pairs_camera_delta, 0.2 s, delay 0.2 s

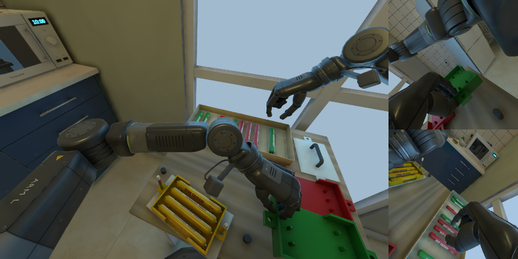R 270 -49 453, -1 72 70, -95 -22 22, 12, tips 15 28 124, 15 65 125, 7 44 74, -10 40 66, -21 39 59. L 192 189 327, 27 79 54, -81 -12 58, 0, tips 16 -41 123, 22 -56 126, 4 -53 125, -13 -50 122, -28 -50 109. Base. Head -3 35. Camera 1273, 1 -72 -70

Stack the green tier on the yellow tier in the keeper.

R: position x=-1 y=+0 z=+0 grip=-1 thumb thumb_x=+1 thumb_y=+0 thumb_z=+0 index index_x=+0 index_y=+0 index_z=+0 middle middle_x=+0 middle_y=+0 middle_z=+0 ring ring_x=+0 ring_y=+0 ring_z=+0 little little_x=+0 little_y=+0 little_z=+0 | L: position x=-85 y=-51 z=-7 rotation rx=-0.9 ry=+6.5 rz=+2.5 thumb thumb_x=+1 thumb_y=-29 thumb_z=-14 index index_x=-2 index_y=+22 index_z=-10 middle middle_x=+0 middle_y=+8 middle_z=-4 ring ring_x=+1 ring_y=+4 ring_z=-2 little little_x=+0 little_y=+0 little_z=+0 | base forward=+0 left=+0 turn_left=+0.0 | head pan=+0.1 tilt=-0.1
